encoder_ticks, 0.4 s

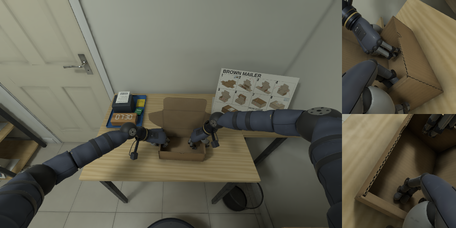R joints 76 31 -118 77 99 -37 -42, 517 -160 25, -1 -30 -95, 14 94 -30, 47, tips 15 15 124, 24 75 124, 6 78 125, -10 41 65, -21 39 58. L joints 39 32 -64 84 -101 41 118, 515 47 48, 25 -13 -96, -2 99 -14, 12, tips 16 -30 124, 23 -57 125, 6 -57 125, -10 -43 58, -22 -41 53. Torso joints 787. Base. Head 0 48. Camera 124 0 718, 67 0 -74, 0 -100 0
2909,2403,710,2921,3180,1630,1566,47,15,15,124,24,75,124,6,78,125,-10,41,65,-21,39,58,2491,2409,1316,3004,902,2518,3385,12,16,-30,124,23,-57,125,6,-57,125,-10,-43,58,-22,-41,53,787,0,0,2048,2047,2593

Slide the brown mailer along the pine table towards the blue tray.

2900,2392,711,2899,3184,1627,1557,51,15,15,124,24,86,125,6,77,125,-10,41,65,-21,40,58,2492,2399,1318,2979,921,2521,3364,0,16,-38,123,23,-57,124,6,-57,125,-10,-42,58,-21,-41,52,787,56,0,2048,2045,2594
